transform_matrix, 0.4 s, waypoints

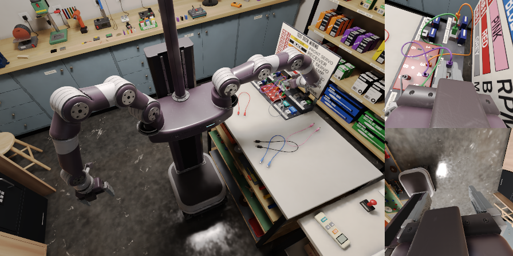R 237 -498 121, 0 0 -100, 0 -100 0, 94. L -80 714 88, -78 3 -62, -3 100 9, 15. Base. Camera 711 -176 978, -61 17 -78, 36 93 -8
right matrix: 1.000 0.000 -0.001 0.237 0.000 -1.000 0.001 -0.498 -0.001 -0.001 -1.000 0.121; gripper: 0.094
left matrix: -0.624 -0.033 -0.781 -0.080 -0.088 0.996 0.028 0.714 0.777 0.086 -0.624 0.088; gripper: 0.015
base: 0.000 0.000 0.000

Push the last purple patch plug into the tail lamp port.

right matrix: 1.000 0.000 0.000 0.237 0.000 -1.000 0.002 -0.498 0.000 -0.002 -1.000 0.121
left matrix: -0.631 -0.040 -0.775 -0.077 -0.083 0.996 0.016 0.708 0.771 0.075 -0.632 0.085; gripper: 0.000
